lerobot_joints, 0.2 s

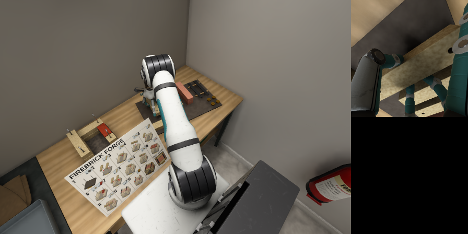R joints 26 61 72 0 47 78, 645 -285 66, 0 0 -100, -25 -97 0, 48, tips 0 -30 146, 111 -37 131, 18 27 146, -18 27 146, -110 -37 131. Torso joints 781. Base. Camera -3 131 900, 43 -43 -80, -70 -71 0
{"j1.pos": 26.0, "j2.pos": 60.7, "j3.pos": 72.4, "j4.pos": 0.1, "j5.pos": 46.8, "j6.pos": 78.4, "grip.pos": 30, "thumb_x.pos": 0.0, "thumb_y.pos": -30.3, "thumb_z.pos": 145.9, "index_x.pos": 111.2, "index_y.pos": -37.0, "index_z.pos": 130.5, "middle_x.pos": 18.1, "middle_y.pos": 27.1, "middle_z.pos": 145.8, "ring_x.pos": -18.0, "ring_y.pos": 27.0, "ring_z.pos": 146.2, "little_x.pos": -110.3, "little_y.pos": -36.9, "little_z.pos": 131.2, "t1.pos": 781.1, "forward.pos": 0.0, "left.pos": 0.0, "turn_left.pos": 0.0}

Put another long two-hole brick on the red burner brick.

{"j1.pos": 22.1, "j2.pos": 55.5, "j3.pos": 78.1, "j4.pos": 0.2, "j5.pos": 46.4, "j6.pos": 80.3, "grip.pos": 21, "thumb_x.pos": 0.0, "thumb_y.pos": 0.9, "thumb_z.pos": 127.9, "index_x.pos": 111.1, "index_y.pos": -37.0, "index_z.pos": 130.6, "middle_x.pos": 4.0, "middle_y.pos": 2.5, "middle_z.pos": 131.1, "ring_x.pos": -3.8, "ring_y.pos": 1.3, "ring_z.pos": 131.2, "little_x.pos": -110.2, "little_y.pos": -36.9, "little_z.pos": 131.3, "t1.pos": 781.1, "forward.pos": -0.2, "left.pos": 0.1, "turn_left.pos": 0.0}
